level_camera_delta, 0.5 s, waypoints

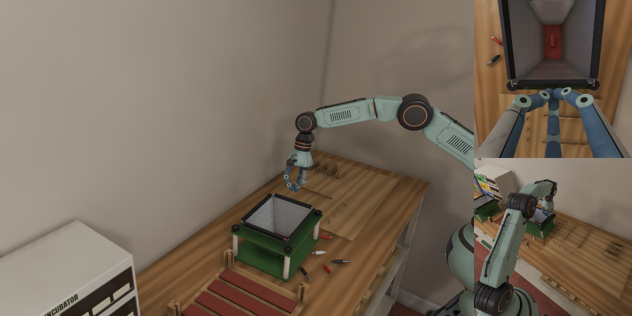R 232 718 1236, -11 98 -18, -45 11 89, 0, tips 0 -6 147, 7 5 147, -6 5 148. Base. Camera 1739, 1 44 90, 100 -2 0

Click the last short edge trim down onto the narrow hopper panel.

R513467496503500498550t500471499i522513500m477514499
